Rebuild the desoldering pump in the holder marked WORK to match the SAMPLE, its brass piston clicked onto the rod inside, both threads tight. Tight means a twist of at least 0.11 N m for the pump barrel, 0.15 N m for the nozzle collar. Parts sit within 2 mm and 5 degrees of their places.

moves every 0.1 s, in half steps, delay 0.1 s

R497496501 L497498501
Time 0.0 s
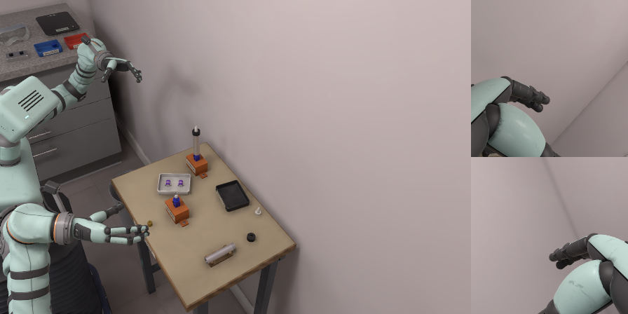C544 R453674380576525560565482426081t513490603i518589604m503590605e405727326 L424674509516505401401503484080t513510603i518411604m503411605e357733574

B500496501
B500487503
B500474506
R502502488 B501462508
B501452510
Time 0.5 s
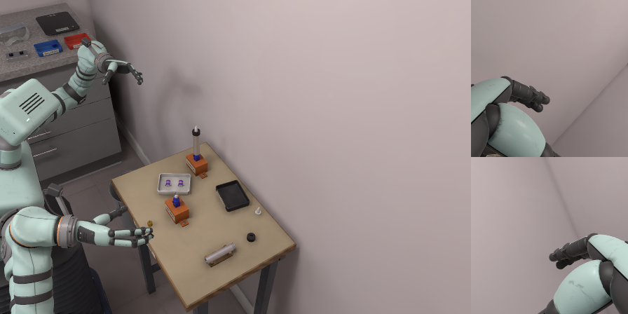C544 R459674373575526561566482427081t513490603i518589604m503590605e412727318 L427675502518504402402503482080t513510603i518411604m503411605e360733565

L503496490 B501445512
B501441513
B502439513
B502441513
B501445512
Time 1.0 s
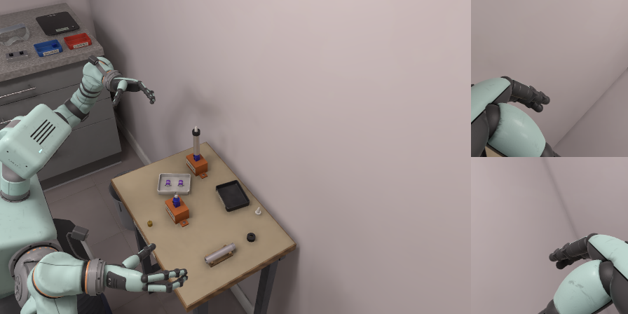C544 R476674353572525564569482430081t513490603i518589604m503590605e429727299 L439674480522505403402503478080t513510603i518411604m503411605e368733544

B501452511
B501462509
B500474506
B500487502
hold
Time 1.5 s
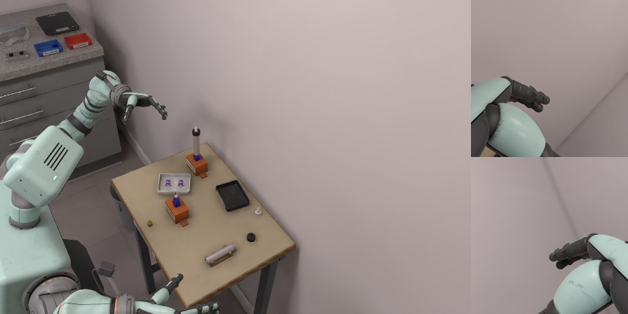C544 R490675338570525567571483432081t513490603i518589604m503590605e446726281 L448674464525505403403503475080t513510603i518411604m503411605e375733524

hold
hold
hold
hold
hold
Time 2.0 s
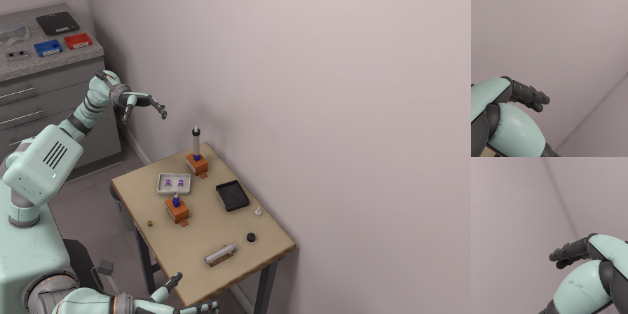C544 R489674339570525567571482432081t513490603i518589604m503590605e446727281 L448674465525505403403503475080t513510603i518411604m503411605e376733524

hold
hold
R496490500e491492495 L496490500e496490500
R493478496501500498500e476474486 L493476496501500498500e482470499
R490462494e465456481 L490460494e472450496
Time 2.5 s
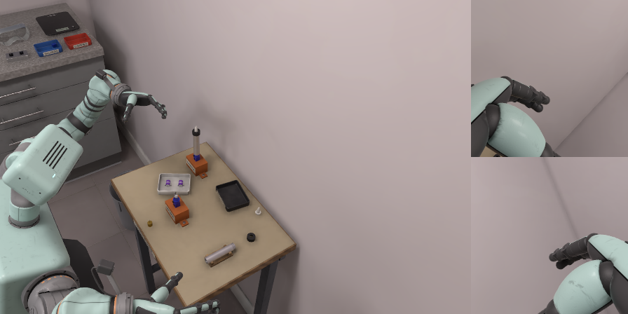C544 R490673339570525567571482432081t513490603i518589604m503590605e445726281 L448673465525505403403503475080t513510603i518411604m503411605e375732524

R489450496e462440479 L490448494e472438493
R492444498e469432483 L494444499e477432492
R496448500e477438487 L499450502e482440492
R501456503e483448490 L501458503e484450491
R502462501e485452490 L501462503e487456490
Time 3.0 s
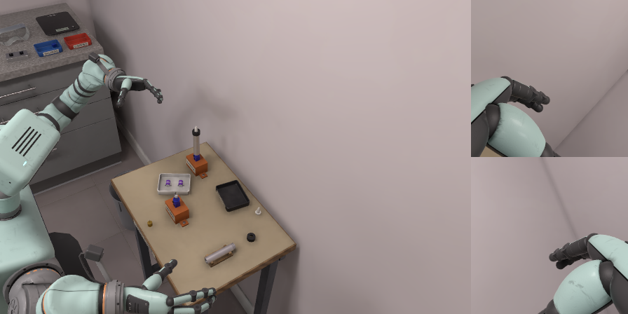C544 R488660338570525567571482432081t513490603i518589604m503590605e437710276 L446659464525505403403504475080t513510603i518411604m503411605e369715522

R498462499e485454490 L500464500e487458490
R497462501e487454490 L498462499e487456490
R497460501e490452492 L497460501e487456490
R499460502e490450492 L499464502e487454490
R503468504e490454492 L503470504e487460490
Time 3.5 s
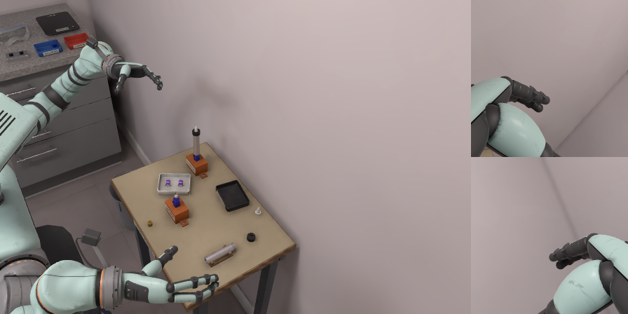C544 R488648338570525567571482432081t513490603i518589604m503590605e432694273 L447648464525505403403504475080t513510603i518411604m503411605e364700519

R503482504499500502500e492468493 L503482504e489472491
R501494503 L501496503499500502500e492488498
hold
hold
hold
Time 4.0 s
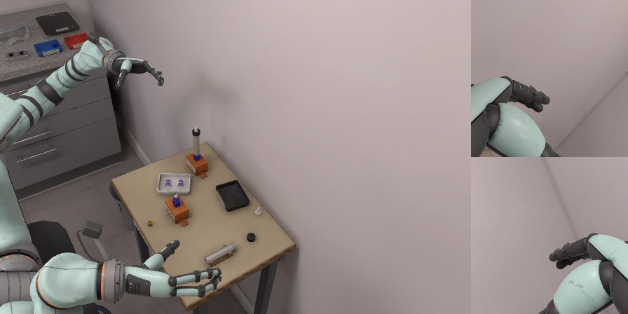C544 R489647339570526567571482432081t513490603i518589604m503590605e431691273 L448647465525504403403503475080t513510603i518411604m503411605e362696518

hold
hold
Ri499500500m500489500
Ri497500500m500467492
Ri496500500m501452473
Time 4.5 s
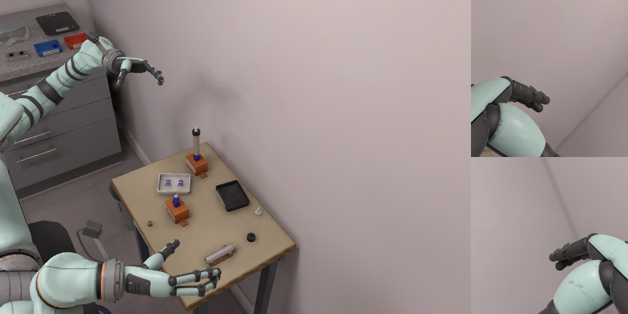C544 R489646339570525567571482432080t513490603i517589604m503576604e431690273 L448646465525505403403503475080t513510603i518411604m503411605e362696519

Ri496500500m502461461
Rm502480466
hold
hold
hold
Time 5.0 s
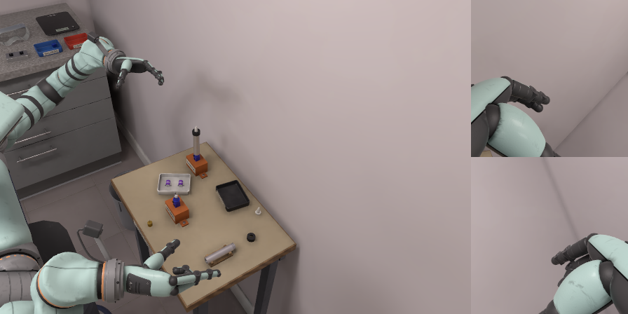C544 R489646339570525567571482432060t513490603i513588604m505536563e431690273 L448646465525505403403503475080t513510603i518411604m503411605e362696519

hold
R501502498499500502500
R507512495500500504500
R514524492501500507500e507522504
R521538491498500512500e516534509 Le500498500
R530550496497496517500e518538512 L498498499
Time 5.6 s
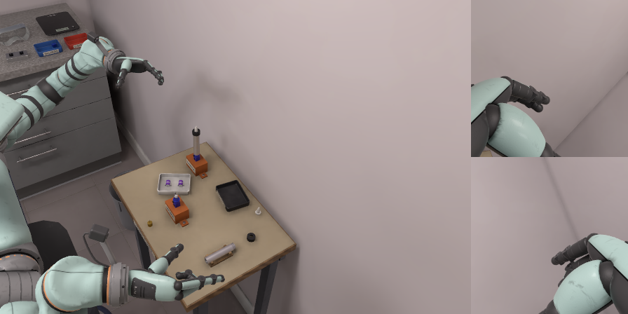C544 R492650338569528567572485432060t513490603i513588604m505536563e432693273 L448646465525505403403503475080t513510603i518411604m503411605e362696519

R535564503498494520500e521548516
R536578513496490523500e528554524
R536588529495486525500e534562533
R536594550493480526500e543564542
R529598576490472526500e551564556
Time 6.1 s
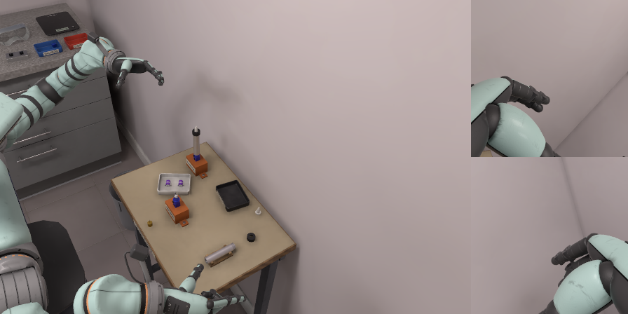C544 R502671341557543571579498438060t513490603i513588604m505536563e439708279 L448647465525505403403503475080t513510603i518411604m503411605e362695519

R519600602485464526500e558562569
R504594628483456523500e563556583
R485584650481448517500e566548596
R464572668477440512500e567536606
R441558676472436505500e566522617
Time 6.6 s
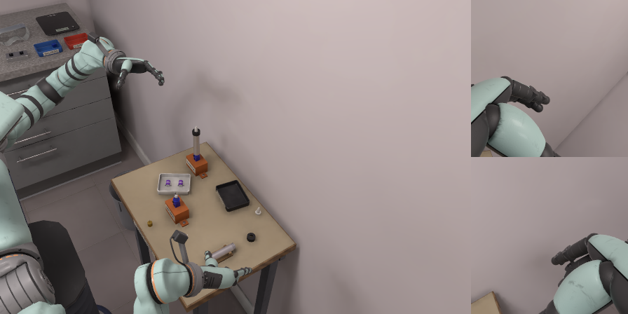C544 R504701377512564576596511476060t513490603i513588604m505536563e459726305 L448647465525505403403503475080t513510603i518411604m503411605e362695519

R422546674471432498500e560510623
R403536666469430490500e554498626
R390528649469430483500e545486626
R382524629469432478500
R386522606469438474500
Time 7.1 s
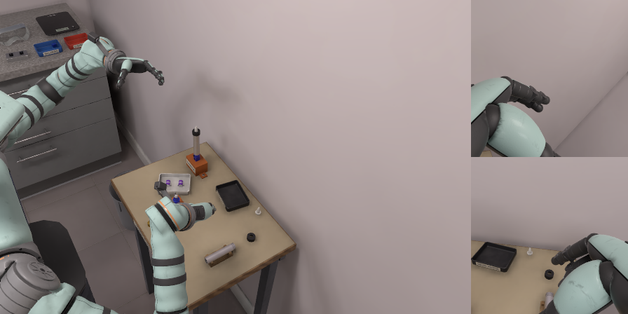C544 R478715422477585546593505537060t513490603i513588604m505536563e473723339 L448647465525504403403503475080t513510603i518411604m503411605e362695519

R394522583470444472500
R403522563473448471500e510460588
R418520544474456472500e505460574
R435516530478464474500e500466562
R452514521482470479500e497472546
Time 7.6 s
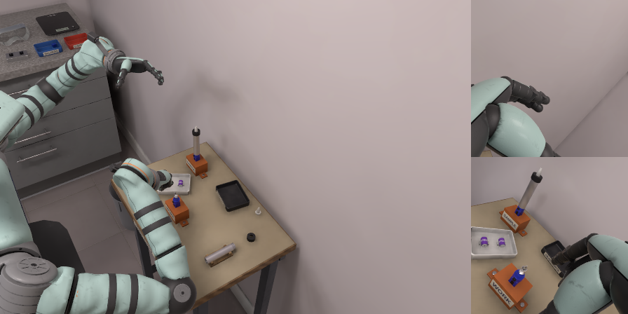C544 R453722441489599510565500576060t513490603i513588604m505536563e476711363 L448646465525504403403503475080t513510603i518411604m503411605e362695519

R465510513488478484500e498482533
R479504504492486489500e497490521
R489500499e500496509
R497498498
hold
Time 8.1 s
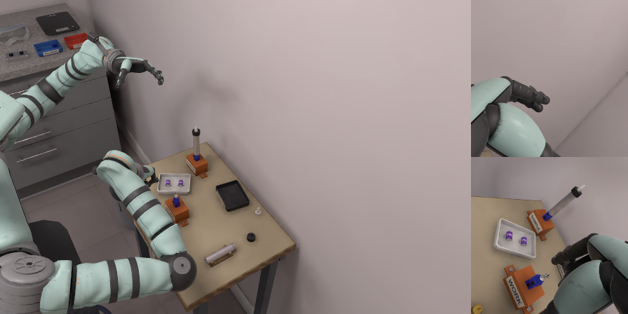C544 R446725444500600500554500584060t513490603i513588604m505536563e476708368 L447647465525504403403503475080t513510603i518411604m503411605e362695519

hold
hold
hold
R499496497
R498494495
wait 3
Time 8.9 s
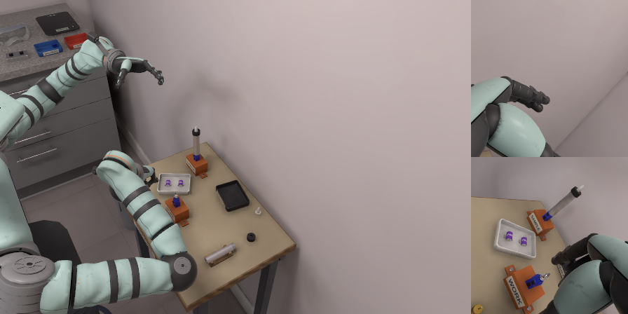C544 R446725443500600500554500584060t513490603i513588604m505536563e476708368 L448646465525504403403503475080t513510603i518411604m503411605e362695519

R498508499t500505501i500495501
R498522499t500510501i500489501
R497526498t500513501i500488501
R497526498t500513500i500492499
R497526501t500512500i500492499
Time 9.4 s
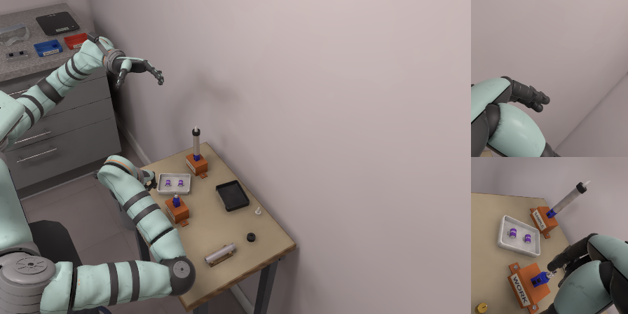C544 R446731444500600500554500584040t513503605i513574606m505536563e475712367 L448646465525504403403503475080t513510603i518411604m503411605e362695519

R497526501t500512500i500490500
R497524498t500512500i500488500
R497524498t499500500i500498500e488530493
R497526501t501509498i501490498m500500499
R498526499t500499500i500497500m499500500
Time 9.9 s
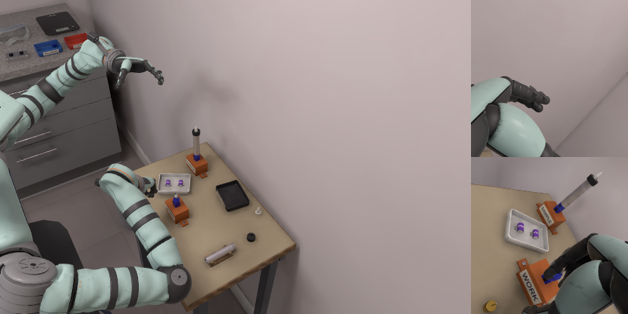C544 R446738444500600500554500584024t512514605i513564605m505536563e473718366 L448646465525504403403503475080t513510603i518411604m503411605e362695519

R497526498t500503500i500496500
R496524500t500502500i500498500
R497526501t501519496i502483495m500500498
R498526499t500501500i499500500m501500500
R498526499t500504500i500497500
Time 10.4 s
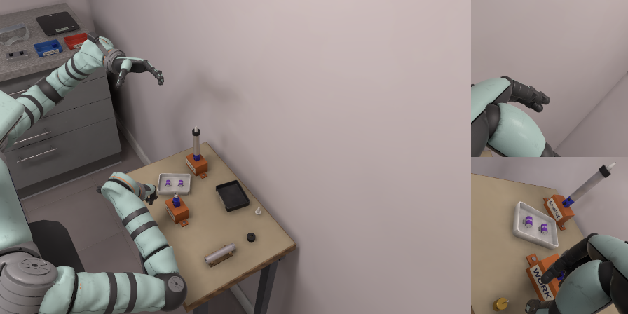C544 R445746445500600500554500584006t513525603i514551603m505536561e470724364 L448646465525504403403503475080t513510603i518411604m503411605e362695519

R498524499t499493502i498509502
R497524498i499505501
R496526500
R497526501
R498524499
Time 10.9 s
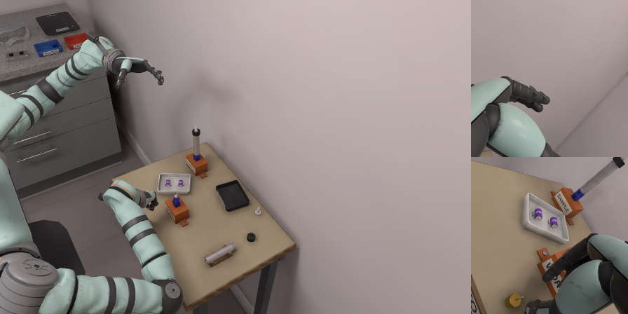C544 R445754445500600500554500584015t512520605i513559605m506536562e468729363 L448646465525504403403503475080t513510603i518411604m503411605e362695519

R498524499
R498526499
R498526499
R499524497
R497524496
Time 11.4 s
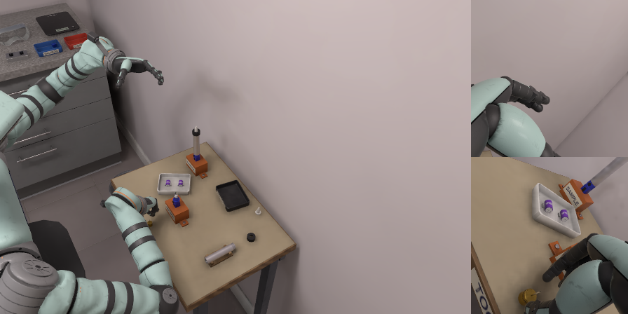C544 R445763446500600500554500584016t512519605i512559605m506536562e465734360 L448646465525504403403503475080t513510603i518411604m503411605e362695519

R499520497
R499510497
hold
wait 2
Rt500507500i500495500
hold
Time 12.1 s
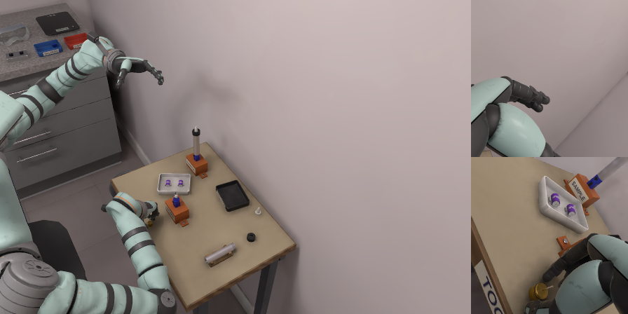C544 R445766446500600500554500584015t512520605i512559605m506536562e464735359 L448646465525504403403503475080t513510603i518411604m503411605e362695519

Rt500507500i500494500
Rt500506500i500494500
Rt500501500i500497500
Rt501505498i501495498m500500499
Rt501509497i501491497m500500498
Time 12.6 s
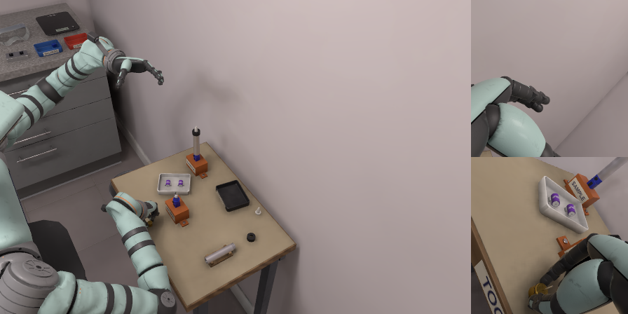C544 R445766446500600500554500584005t512527605i513553606m506536562e464735359 L448646465525504403403503475080t513510603i518411604m503411605e362695519

Rt501512496i502490496m500500497
hold
Rm500500497
R500486500i501491497
R502468501500504500500t501507498i500494498m500500497
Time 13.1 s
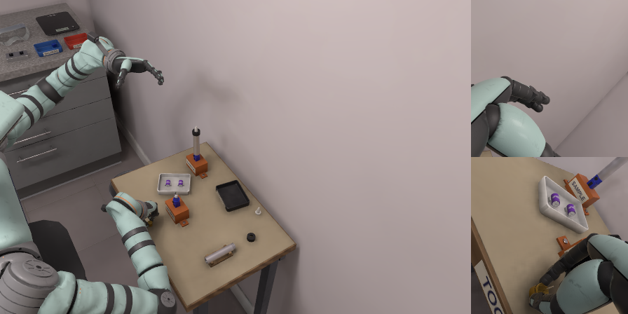C544 R445766446500600500554500584003t512528604i513551605m506536558e464735360 L448646465525504403403503475080t513510603i518411604m503411605e362695519

R508446502500510500500t501504499i500497499
R518428508500520500500m500500498
R523418513500528500500m500501499
R525414516500530500500t501505499i501494499
R530416517499532497500t500506498i501493498
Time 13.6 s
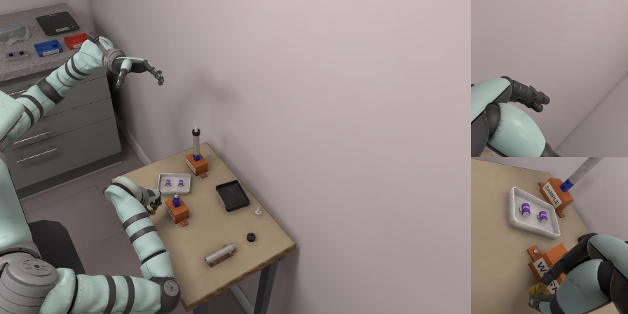C544 R448751448499600500565500576004t513528604i513552605m506537556e466729366 L448646465525504403403503475080t513510603i518411604m503411605e362695519

R533420518499534497500t500507498m500500499
R543440522500532500500t500508498i501492498m500500498
R555470528500528500500t501506498i501494498
R552494526501522498500t501504499i501496499
R536510518501516498500t501505499i501495499m500500501
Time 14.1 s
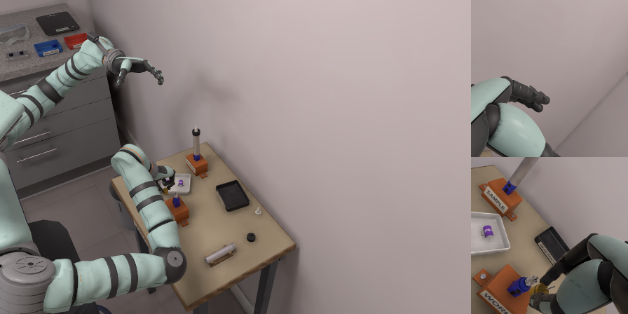C544 R460734454499600500585501553004t512528604i513552605m506537554e469715378 L447646465525504403403503475080t513510603i518411604m503411605e362695519

R518512508t501507498i501494498
R506506501501502498500t501508498i501492498m499500500
Rt501506498i501493498
Rt500504499i500496499
Rm500500501
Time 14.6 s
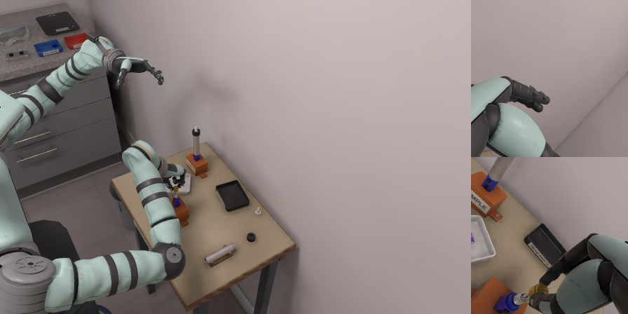C544 R466736457500600500589500546004t513528604i513552605m505537554e468716379 L447646465525504403403503475080t513510603i518411604m503411605e362695519

R497500496t501504499
R497504498m500500502
R497506498
R499506497
R499506497
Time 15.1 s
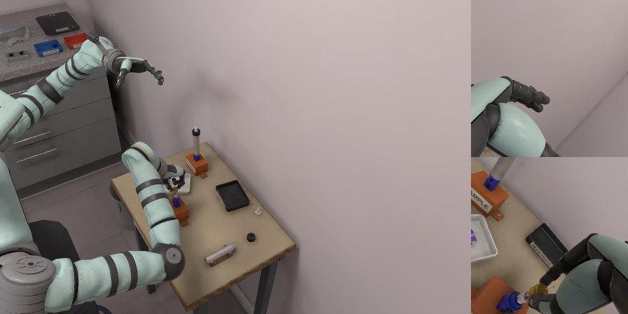C544 R465738458500600500589500546004t513528604i513552605m505537555e468717379 L448646465525504403403503475080t513510603i518411604m503411605e362695519

R497506496
R497504496
R499502497
hold
hold
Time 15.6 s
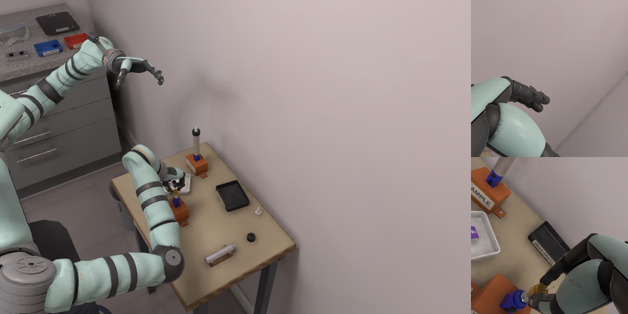C544 R465740458500600500589500546004t513528604i513552605m505537556e468718379 L447646465525504403403503475080t513510603i518411604m503411605e362695519

hold
Rt500502499i500498499
Rt501500500i500499500
Rt500499500i500501500
Rt500498500i500502500
Rt500498500i500502500
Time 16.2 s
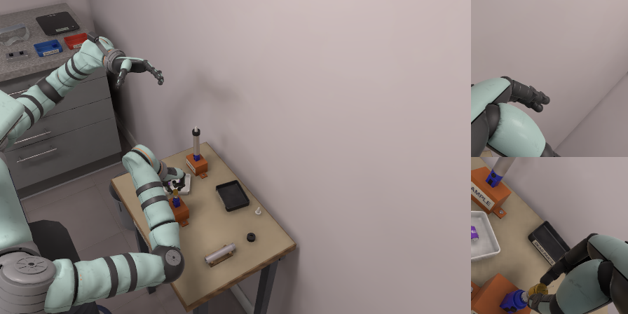C544 R465740458500600500589500546006t513527604i513553605m505537556e468718379 L447646465525504403403503475080t513510603i518411604m503411605e362695519

hold
Rt500498500m500500502
hold
R499494497
R499488497m500500502
R499482497
R499480497m500500502
